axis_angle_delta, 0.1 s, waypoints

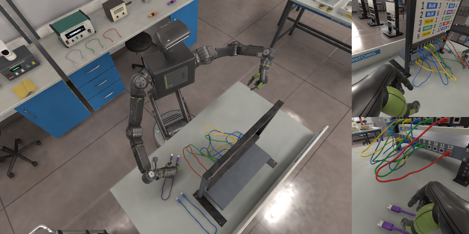R 487 -234 47, -51 41 -76, 63 77 -1, 14, tips 15 26 125, 15 68 126, 7 44 74, -10 40 66, -21 39 60. L 332 422 284, -11 -63 -77, -99 17 1, 14, tips 15 -26 124, 15 -67 126, 7 -44 74, -10 -40 66, -21 -39 60. Base. Camera 859 -321 1322, -46 18 -87, 45 89 -6

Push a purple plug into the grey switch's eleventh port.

right position: -0.1 0.0 0.0; rotation: -0.31 0.16 0.94 0.3; gripper: 1.4; thumb: 0.0 0.0 0.0; index: 0.0 0.0 0.0; middle: 0.0 0.0 0.0; ring: 0.0 0.0 0.0; little: -0.1 0.0 -0.1
left position: 0.0 0.0 0.0; rotation: 0.96 -0.26 0.06 0.3; gripper: 1.4; thumb: 0.0 0.0 0.0; index: 0.1 -0.1 0.0; middle: 0.0 0.0 0.0; ring: 0.0 0.0 0.0; little: 0.0 0.0 0.0
base: 0.0 0.0 0.0
